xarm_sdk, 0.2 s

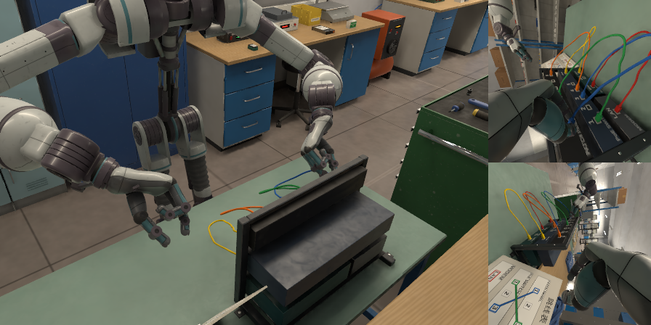R 671 -400 1125, 76 4 -64, 0 100 5, 12, tips 21 35 153, 23 81 155, 9 54 93. L 636 162 1018, 79 6 -62, -1 100 8, 1, tips 21 -44 153, 24 -75 155, 9 -56 79. Base. Camera 1205 -675 1710, -63 54 -57, 63 78 4
right.set_servo_cartesian([670.8, -400.3, 1124.9, 175.3, 49.7, 176.5])
right.set_gripper_position(89)
right.move_thumb(21.1, 34.9, 153.1)
right.move_index(22.9, 81.5, 155.2)
right.move_middle(8.7, 54.1, 93.1)
left.set_servo_cartesian([635.6, 162.3, 1018.0, 172.4, 51.6, 174.5])
left.set_gripper_position(6)
left.move_thumb(21.5, -43.9, 153.1)
left.move_index(24.0, -74.6, 154.6)
left.move_middle(8.9, -55.5, 78.6)
base.move(0.0, 0.0, 0.0)

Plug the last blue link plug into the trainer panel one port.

right.set_servo_cartesian([670.8, -400.1, 1124.5, 175.3, 49.7, 176.5])
right.move_thumb(20.9, 34.2, 153.2)
right.move_index(23.3, 82.1, 155.1)
right.move_middle(8.6, 54.1, 92.8)
left.set_servo_cartesian([639.7, 162.8, 1018.2, 172.4, 51.6, 174.5])
left.set_gripper_position(0)
left.move_thumb(23.3, -50.1, 151.7)
left.move_index(24.8, -68.2, 152.8)
left.move_middle(8.9, -55.5, 79.0)
